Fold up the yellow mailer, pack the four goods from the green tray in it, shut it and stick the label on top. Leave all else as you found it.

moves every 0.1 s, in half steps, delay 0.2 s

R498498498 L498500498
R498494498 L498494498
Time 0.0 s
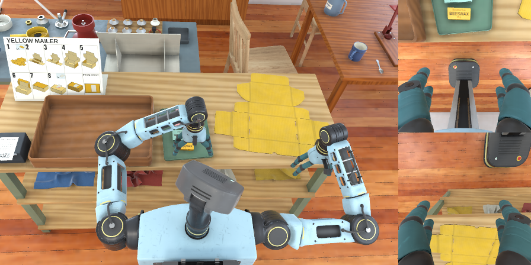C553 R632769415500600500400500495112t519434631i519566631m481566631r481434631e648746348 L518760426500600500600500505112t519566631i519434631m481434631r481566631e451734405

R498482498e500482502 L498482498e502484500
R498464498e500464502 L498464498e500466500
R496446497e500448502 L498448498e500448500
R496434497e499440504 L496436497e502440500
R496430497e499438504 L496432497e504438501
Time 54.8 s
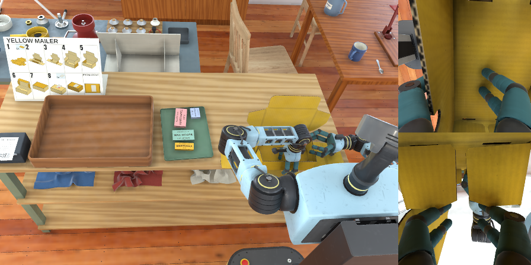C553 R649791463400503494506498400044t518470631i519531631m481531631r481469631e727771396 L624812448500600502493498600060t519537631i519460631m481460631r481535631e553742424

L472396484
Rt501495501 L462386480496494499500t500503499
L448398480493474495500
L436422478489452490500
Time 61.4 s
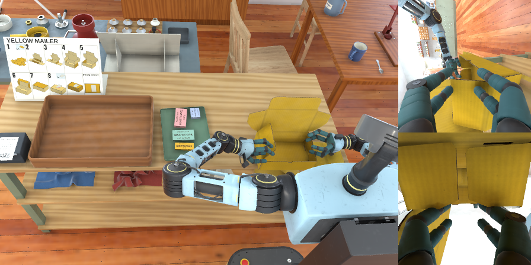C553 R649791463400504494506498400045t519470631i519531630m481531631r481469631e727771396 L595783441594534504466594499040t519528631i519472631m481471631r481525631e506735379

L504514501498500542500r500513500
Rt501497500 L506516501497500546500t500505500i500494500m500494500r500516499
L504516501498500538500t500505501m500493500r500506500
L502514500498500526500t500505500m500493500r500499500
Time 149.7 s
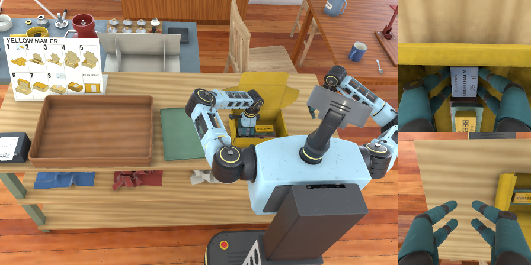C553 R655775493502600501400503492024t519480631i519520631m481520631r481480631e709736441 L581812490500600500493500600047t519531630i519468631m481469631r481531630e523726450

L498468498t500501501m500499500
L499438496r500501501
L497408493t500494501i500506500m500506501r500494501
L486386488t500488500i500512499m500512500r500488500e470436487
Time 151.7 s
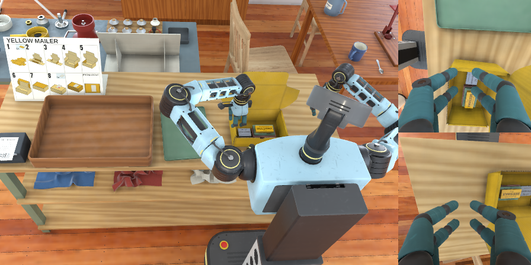C553 R654771494481598499402481492018t519482630i519516630m481517630r481483630e712736439 L565780479502600504478497598023t519520631i519480631m481481631r481519631e500708437

R480432523483512599500t500496501i500506502m500506502r500495502 L501510492514434488500
R478438529471520585500m500510504 L501510492512436488500e491500491
R472450538451532559500t500496501 L501510492512436488500
R465460545432542538500r500497501 L499510490512436488500
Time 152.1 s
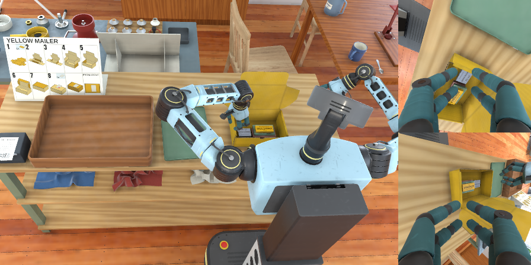C553 R650759497431572494428430499013t519484630i519513630m481513630r481486630e717737432 L566781477506599514443492582023t519520631i519480631m481480631r481520631e497709434

R460468549416546522500 L501510490514434488500
R458470550407548515500 L501510490514434488500
R458472550404548510500 L501510490514434488500
R460472551406548508500 L501508490514438488500
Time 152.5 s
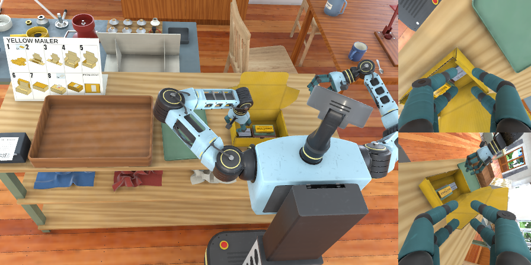C553 R644751505414550489450425544020t519482631i519518631m481518631r481482631e712740437 L566783477506597524416492553023t519520631i519480631m481480631r481520631e495710433

R466476541420540506500 L501508492512446490500e507506507
R469480532437532505500e488454527 L503506494509456491500e507502509
R474484524447526504500e505416519 L503504494507464493500e505514509
R478486525451526505500e508386517 L505504493507468493500e495550503
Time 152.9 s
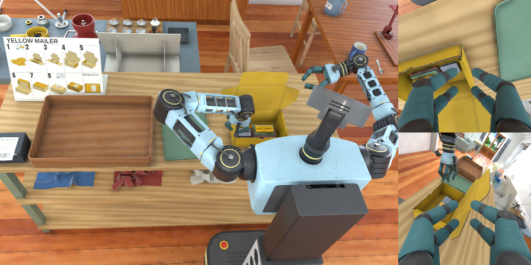C553 R637747513409539487470459586020t519482631i519518631m481518631r481482631e704739445 L566785476502595532402495520023t519520631i519480631m481480631r481520631e496711433

R472486524451528505500e491378519 L505504493507470493500e493608495
R464486527451528505500e472380522 L501506496507472495500e492646485
R462490523461524502500e467406519 L493524505505478497500e499632482
R465492515476516500500e467440515 L491548517
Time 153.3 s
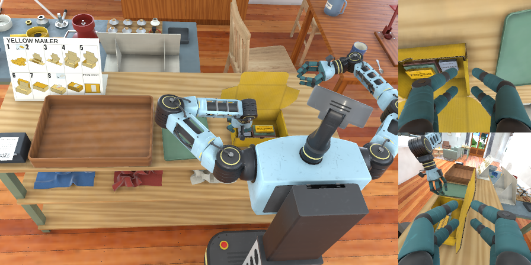C553 R633745517406533488482484597020t519482631i519518631m481518631r481482631e704723449 L567785475499593536400498503023t519520631i519480631m481480631r481520631e496719434

R475498504 L495560521
R486498498 L499560522t500498500i500502500m500502500r500498500
L499550518t500496499i500505499m500504499r500495499
L498540514t500497500i500502500m500502500r500498500
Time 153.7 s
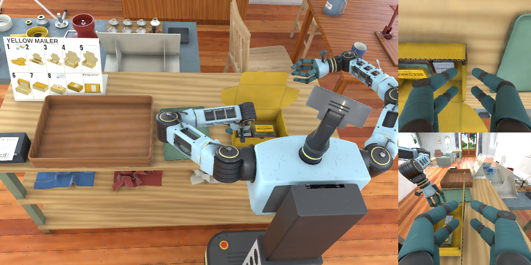C553 R626743520405531492493502600020t519482631i519518631m481518631r481482631e699711451 L566793478497593537400500493023t519520631i519480631m481480631r481520631e496736432

L499526508t500495500i500504500m500504500r500496500
Li500504501r500496501
L500506500t500495500m500504500
Lt500495500i500504500m500504500r500496500
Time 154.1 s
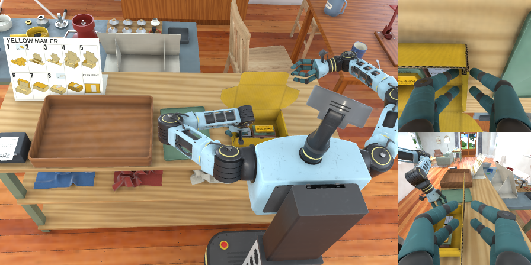C553 R626743520405531493493502600020t519482631i519518631m481518631r481482631e699710451 L566799481497593537400499493015t519515631i519484631m481484631r481516631e497739432

L500502498t500495500i500505500m500504501r500495500
L500502498t500500499i500506500m500504501r500495500
Lt500501500i500501500m500504501r500499500
L500502498t500489495i500514493m500513493r500486493
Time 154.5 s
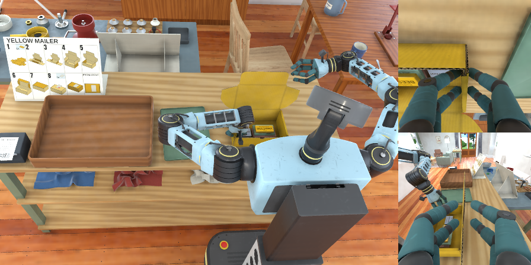C553 R626743520405531493493502600020t519482631i519518631m481518631r481482631e699710451 L566800481497593538400500494007t519511632i519488632m481488631r481512631e497740432

L498502498t500478489i500528482m500527483r500471482
Lt500470482i500539471m500537471r500460470
Lt500472483r500462471
hold
Lr500463472
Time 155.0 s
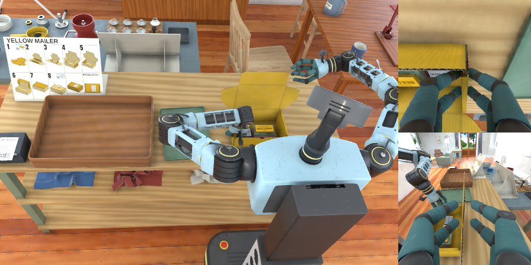C553 R626743520405531493493502600020t519482631i519518631m481518631r481482631e699710451 L566800481497593537400500494002t519509630i519490631m481490630r481509630e497740432

R499498496 L501500496
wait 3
R477504493
R455510489
R443516490
R447516492t500504500i500495500m500495500r500505500
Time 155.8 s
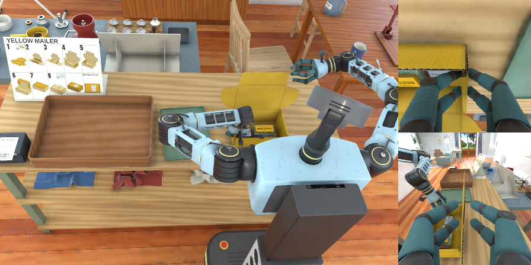C553 R625743520405531493493502600020t519482631i519518631m481518631r481482631e699710451 L566800480497593537400500494002t519509630i519490631m481490630r481509630e497740432

R460510494
R477506495t500504500m500495500
Rt500504500i500495500m500495500r500505500
R496502497t500504500i500495500m500495500r500505500
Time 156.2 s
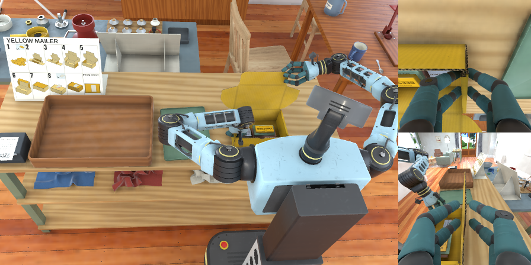C553 R616746519405531492493502600013t519485631i519514631m481514631r481486631e696711453 L566800480497593537400500494002t519509630i519490631m481490630r481509630e497740432

R498502498t500504500m500495500
Rt500504500i500495500m500495500r500505500
R500502498t500504500i500499500m500495500r500505500
R501502496506500499500t500504500i500501500m500496500r500499500
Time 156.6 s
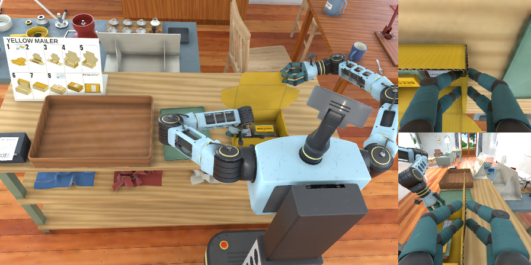C553 R615747519405531493493502600004t519490631i519510631m481509631r481490631e696711453 L566800480497593537400500494002t519509630i519490631m481490630r481509630e497740432

R500500486528500502500t500504501i500501500m500499500r500499500
R500496476552500504500t500508496i500483492m500484492r500517492
R501498466568500504500t500517489i500468480m500470480r500533480 Lt500474484i500538471m500537472
R501500464576500505500t500523482i500458467m500462468r500542466
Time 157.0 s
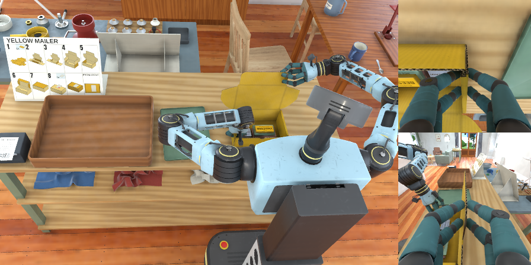C553 R615747518405531495493493600001t519494631i519511632m481507632r481490632e697711453 L566800480497593537400500494002t519509630i519490631m481490630r481509630e497740432

R503506466578500505500t500522484i500460468m500464470
R503510468580500506500m500466471
R504514470580500506500t499520486i500460469r500541468
R504518472580500506500
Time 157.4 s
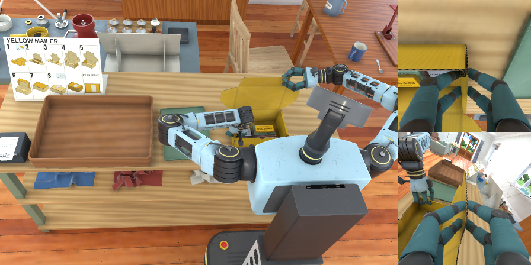C553 R615748512404527508494452587000t519497629i519509631m481503630r481491631e707714446 L566800480497593537400500493002t519509630i519490631m481491630r481509630e497740432

R504522474580500506500
R503526478580500504500 L500500498500500500500
R503530480582498504500
R502532484582498504500
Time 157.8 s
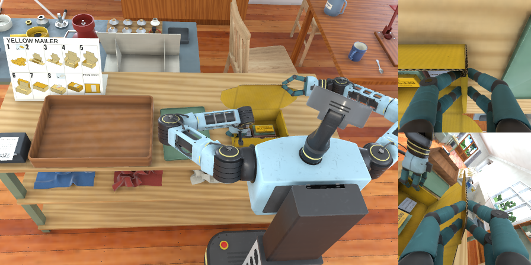C553 R615751508403517519497418557000t519496629i519509631m481503630r481491631e714722439 L566800480497593537400500493002t519509630i519490631m481491630r481509630e497740432

R504534488580500506500
R503534490580500506500e494560489
R503534494580500506500
R502534498580500506500
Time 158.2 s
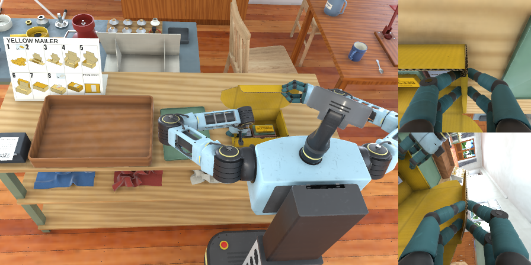C553 R615756506403504524499401513000t519496629i519508631m481503630r481491631e716732435 L567800480497593537400500493002t519509630i519490631m481491630r481509630e497740432

R501536504580500506500
R501532506576502505500
R501524504556502504500
R500510500528502502500t500516491i500468479m500473481r500534478
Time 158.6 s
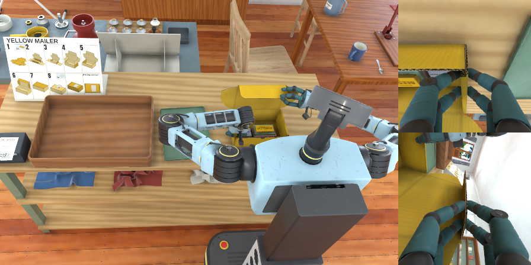C553 R615762506403490522503405467000t519496629i519508631m481503630r481491631e713742434 L567800480497593537400500493002t519509630i519490631m481490630r481509630e497740432

R501492492484500498500t500506497i500488494m500490494r500513494
R502478484446500494500t500499500i500501500m500501500r500499500
R500466484418500494500t500497500i500503500m500503500r500497500
R499460490404500494500t500495500i500505500m500504500r500495500 Lt500480490i500531480m500530480r500470481
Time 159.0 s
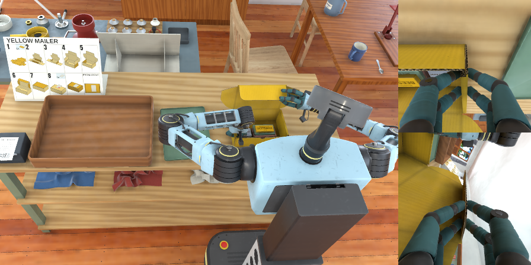C553 R616763506403487521503410457000t519495629i519509631m481505630r481491631e710747435 L567800481497593537400500493002t519509630i519490631m481491630r481509630e497740432

R500460498400500493500t500487501i500510500m500513500r500490500 L498498498t500493497i500512495m500511495r500489495
R499460504404500494500t500489501i500510499m500515499r500492499 Lt500501500i500499500m500499500r500501500
R499464508414500493500t500492501i500509499m500512499 L498496498t500503500i500497500m500497500r500503500
R501468508428500495500t500497501i500504499m500504500 Lt500505500i500495500m500495500r500505500
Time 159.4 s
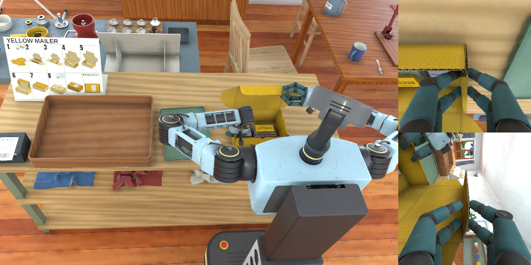C553 R616757505403503524499401511015t519486630i519517631m481513631r481484632e716736434 L567800480497593537400500493004t519509630i519489631m481490631r481510631e497740432

R518474505446500496500i500499500 L498496498t500509500i500492500m500492500r500509500
R537478497462500496500t500492501i500505501m500506501r500492501 L498494498i500492499m500492500
R558478492476500498500t500490500i500507500m500509500r500491500 L499486496i500495499m500495500r500505500
R567480488486498498500i500507500m500508500 L501474492i500498500
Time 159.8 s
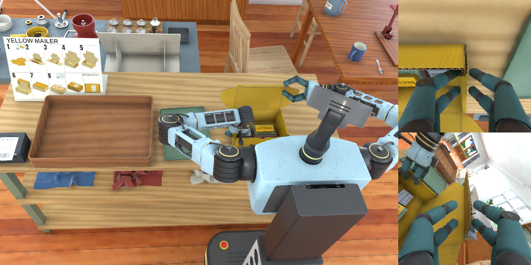C553 R617752506403515520497414550025t519481631i519522631m481520631r481480631e716726436 L566800480497593537400500493017t519517631i519483631m481483631r481517631e497740432

R556488490507496497500r500495500 L500458484
R541500496529492494500 L499446480500500498500t500507500i500494500m500493500r500507500
R534514501560486491500 L486450486494502485500t500509500i500492500m500491500r500509500
R538522502583480486500e500512500 L470462500486506470500i500492500
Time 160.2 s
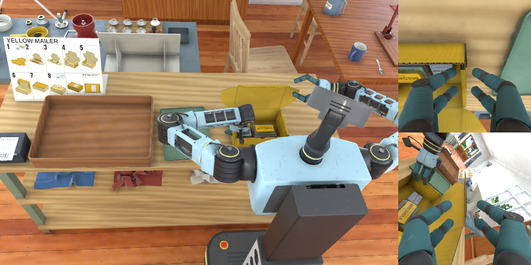C553 R628750505403518518495416554041t519471631i519529631m481528631r481472631e720722431 L567795479497593538400500493024t519520631i519479631m481480631r481520631e497739432

R546528501600476482500 L446466512474512442500
R548528501606474481500 L426458519467516420500
R550528501608474482500 L411450527468520404500
R550528501610474482500 L408446537478522400500
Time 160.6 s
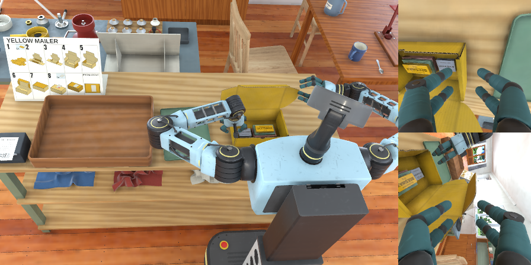C553 R635754505403517516484402508042t519471631i519529631m481529631r481471631e720724430 L562788478518594527402520497041t519529631i519471631m481471631r481528631e489735424

R552528502610474482500 L416450546508528408500
R552530504610476482500 L429456554540532419500
R547532511604482481500 L441466556572534434500
R539534522596492478500 L449474559591532443500
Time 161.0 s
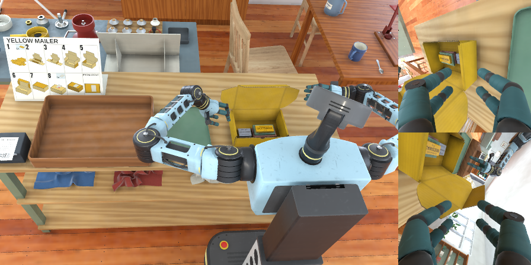C553 R644759506402519512478420445042t519471631i519529631m481529631r481471631e721727429 L549779484568572512427568507042t519529631i519471631m481471631r481529631e480732408

R526540544582512478500 L454482562601526456500
R513546565570532478500 L460488569601516471500
R504548580559546480500 L468494580598498494500
R500548583553550484500 L479500588593480516500
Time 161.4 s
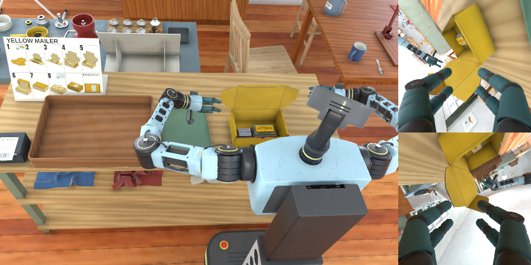C553 R650765511405521521472464411042t519471631i519529631m481529631r481471631e721730428 L540774495590536524456571556042t519529631i519471631m481471631r481529631e481738406

R498540568542546486500e489532506 L486504593587464529500
R499532550532536491500 L491506590580458534500
R500518528517522494500 L491506575564460530500
L494506556549468525500
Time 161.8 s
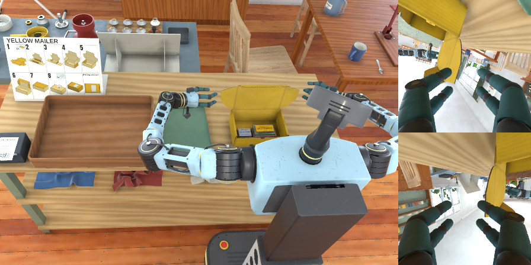C553 R650773526416519551447495415042t519471631i519529631m481529631r481471631e719736429 L537773511584523549446529579042t519529631i519471631m481471631r481529631e484745408

L496504530528480514500
R498498498500502500500 L498502512
hold
hold
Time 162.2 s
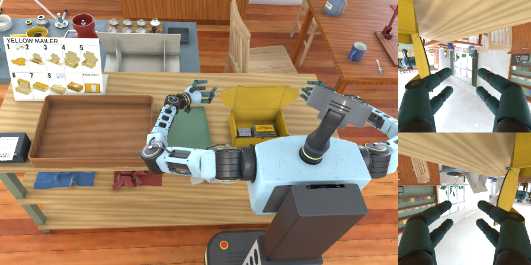C553 R650774528420517557442500419042t519471631i519529631m481529631r481471631e718738429 L535774520572518567431501573042t519529631i519471631m481471631r481529631e487751408

hold
hold
hold
R500498500 L502498498
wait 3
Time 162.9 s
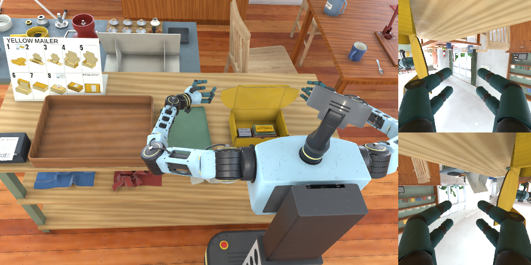C553 R650774528420517558441500419042t519471631i519529631m481529631r481471631e718738429 L535774520571517568431500572042t519529631i519471631m481471631r481529631e487751408

R486498498 L515500492500498500500
R472498496500498500500 L530500488500496500500
R463498490 L541500486
R466500487 L537498485
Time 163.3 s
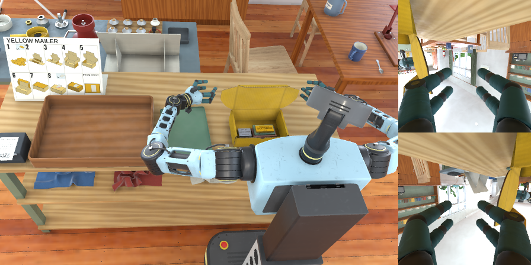C553 R649774529420517558441500419042t519471631i519529631m481529631r481471631e718738429 L536774520571517569430500572042t519529631i519471631m481471631r481529631e487751408

R474500482 L527498484
R485498480 L517498480
R492498475 L513498478
R490498472m500503501 L514498476m500497501
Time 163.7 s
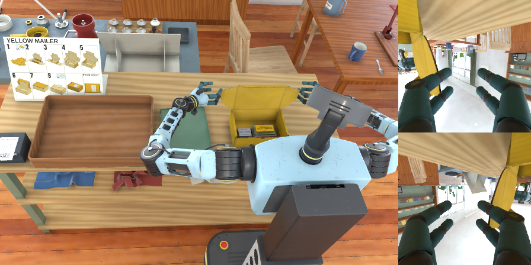C553 R644774527420517557442500419042t519471631i519529631m481527630r481471631e718739430 L542774518570517570429500571042t519529631i519471631m481473630r481529631e486751406

R488498470m500506501 L516500472m500495501
R486498470m500508502 L519500470m500492502
R483500467m500510502 L521500471m500490502
R479500465i500503501m500511502 L525500469i500497501m500489502
